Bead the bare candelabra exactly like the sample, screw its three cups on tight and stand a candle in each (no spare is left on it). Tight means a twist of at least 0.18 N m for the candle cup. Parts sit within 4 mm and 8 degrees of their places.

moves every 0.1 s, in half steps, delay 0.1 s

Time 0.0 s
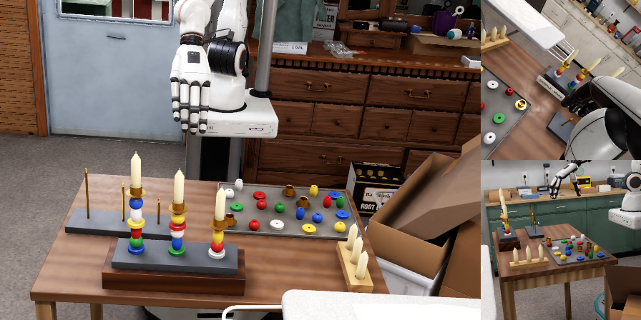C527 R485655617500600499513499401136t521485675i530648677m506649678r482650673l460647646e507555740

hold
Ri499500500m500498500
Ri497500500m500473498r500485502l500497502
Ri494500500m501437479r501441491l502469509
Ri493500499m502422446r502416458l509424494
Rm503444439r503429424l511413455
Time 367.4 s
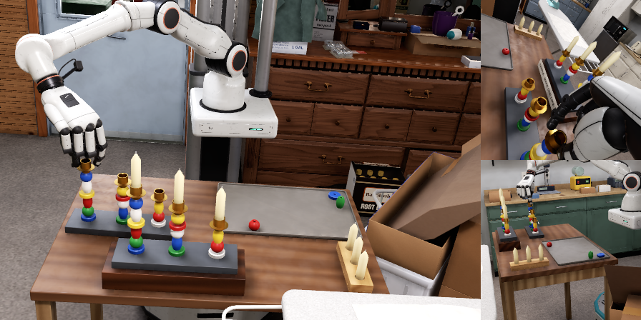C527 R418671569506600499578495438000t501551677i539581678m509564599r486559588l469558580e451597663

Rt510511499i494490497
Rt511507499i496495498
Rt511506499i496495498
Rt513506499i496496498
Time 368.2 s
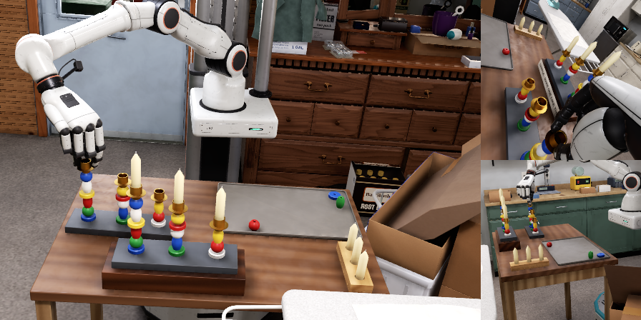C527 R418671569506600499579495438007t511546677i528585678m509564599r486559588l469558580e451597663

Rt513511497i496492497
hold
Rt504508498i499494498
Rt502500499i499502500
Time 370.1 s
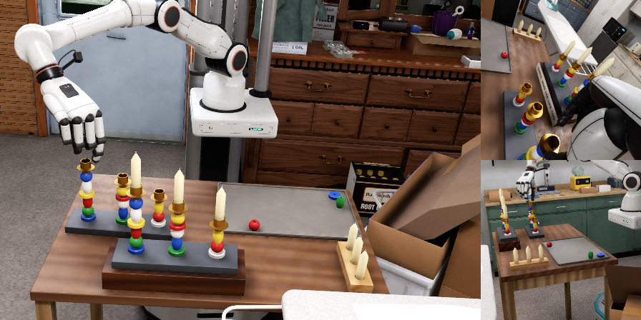C527 R418663568506600499578495438030t521531677i522602678m509563605r486557594l470556584e451596664

hold
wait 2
Rt500499500i500502501m500500501
Rt500489502i501513503m499501516
Rt500475502i502528502m498513544
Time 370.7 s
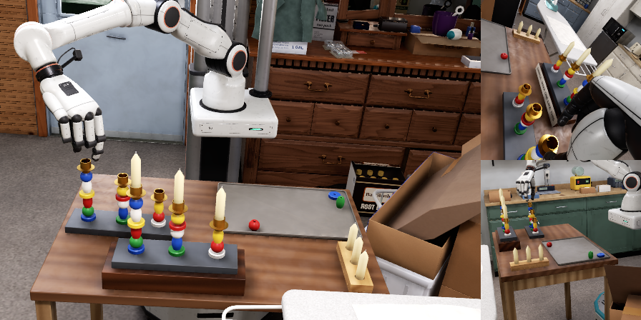C527 R418663568506600499578495438032t521530677i522604678m509562606r486557594l470556584e451596664

Rt500462500i507534500m498553566
Rt501469498i507527498m498585553
Rt500478497i509516498m502571526
Ri506509498
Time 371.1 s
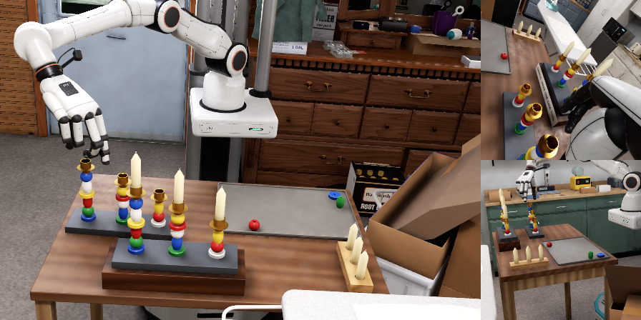C527 R418663568506600499578495438122t522491677i529642679m506627678r486557594l470556584e451596664

Rm502511499
Ri501503499
R502498502500500504500t500505501i500494501m500494500
R500498500497500508500t500511501i500488501m500488500
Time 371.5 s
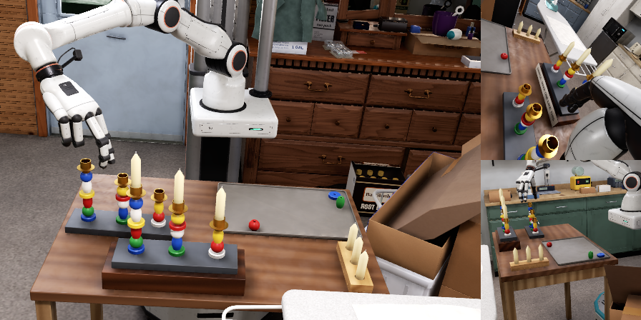C527 R418663568506600499578495438136t521485675i534648677m509649678r486557594l470556584e451596664

R500498500497500508500t500515501i500487500m500488500
Rt500512500i500490499m500488500
Rt500511500i500490500m501488500
Rt500512500i500487500m501488500
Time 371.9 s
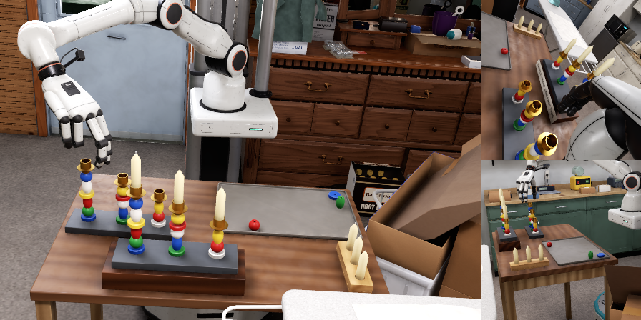C527 R417664568502600498579498438110t522501677i534632678m508633678r486557594l470556584e452594664

Rt500512500i500487500m500488500
Rt500511500i500489500m500488500
Rt500510500i500488500m500488500
Rt500510500i500488500m500488500
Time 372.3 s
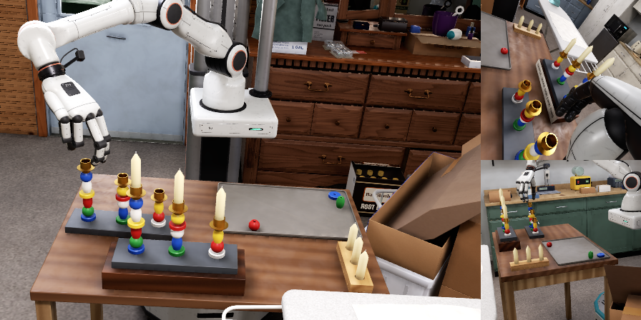C527 R417664568502600498579498438077t521517677i534615678m509615678r486557594l470556584e452594664

Rt500509500i500488500m500488500
Rt500509500i500488500m500488500
R502500502t500509500i500495500m500490500
R502514504t500510500i500495500m500495500
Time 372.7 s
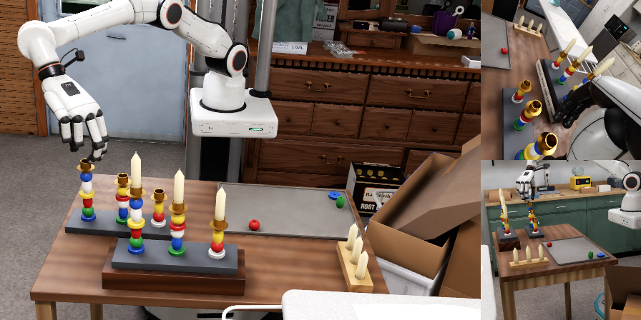C527 R417664568502600498579498438051t521528677i534600678m509600678r486557594l470556584e452594664

R504530504t500502500
R504532502t501510498i499491499m500493498r500500497l501500498
R502524502t500503500i500499500m500499500r500500501l500500501
R502512502t500509498i500497499m500496499r500500499l500500499
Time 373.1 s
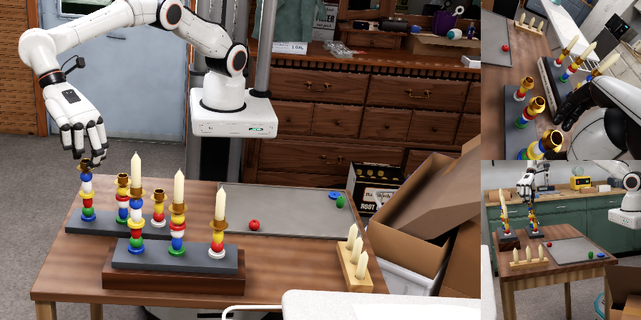C527 R417670568502600498579498438038t522536676i533595678m509595677r486557592l470556583e452595664

Rt499498501i501503501m500503501r500500502l500500502
R502496502i500502500
Rr500500501
Rt500502500i500496500m500497500
Rt500509500i500490500m500491500
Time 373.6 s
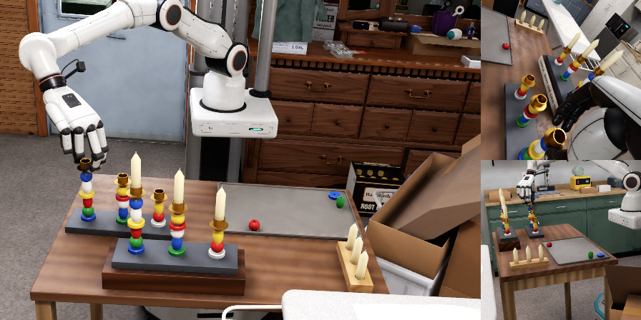C527 R417671568502600498579498438040t521536677i533597678m509597678r486557594l470556585e452595664

Rt500513500i500489500m500488500
Rt500512500i500488500m500488500
Rt500504500i500495500m500502499
Rt500502499i500499500m500498498
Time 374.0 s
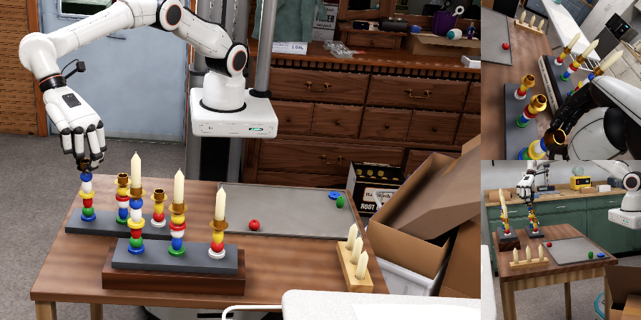C527 R417671568502600498579497438021t521545678i534585679m509590680r486557594l470556585e452595664

Rt501513496i499496498m499491496r500500498l501500498
Rt502521493i498490496m499485495r500500496l501500496
Rt503528490i497486495m499482493r500500496
R502502504500508500500r500500496l501501496
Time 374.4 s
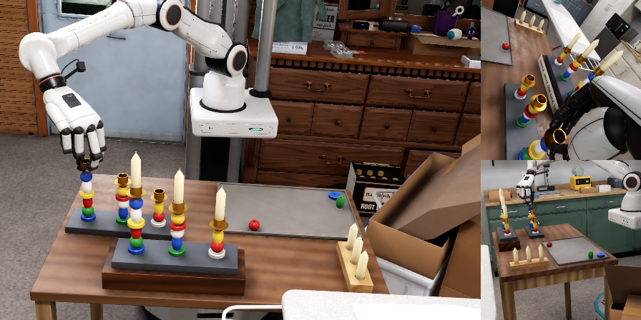C527 R417671568502600498579497438020t521547677i534585678m509590679r486557591l470556582e452595664

R502506504500518500500r500500496l501501496
R502506502500522500500r500500496
R502506502500520500500r500501496l500501497
R502506502500520502500r500501496l500501497
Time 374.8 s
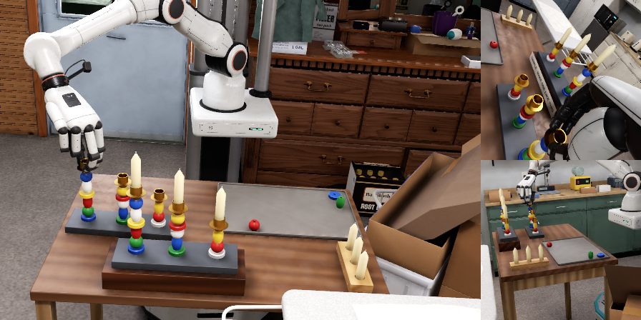C527 R417671568502600497568496426019t521547676i534585678m509590679r486557585l470558577e454589667

R502506502502522502500
R502506502502522500500r500501496l500501497
R502506502500520500500
R502506502500520502500
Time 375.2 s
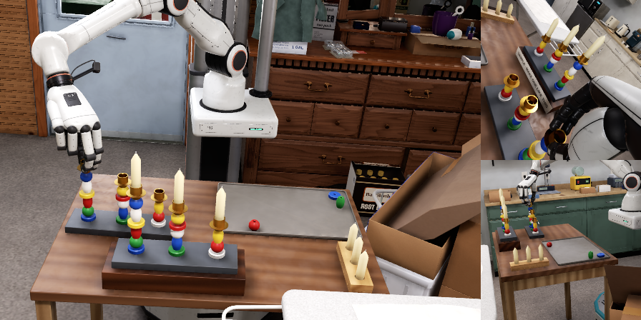C527 R417671568502600497557496418019t520547676i534585678m509590679r486558582l469559574e457584670

R502504502502520502500t504527491r499502498l500501498
R502504502502520500500
R502504502500522500500
R502504502500522502500
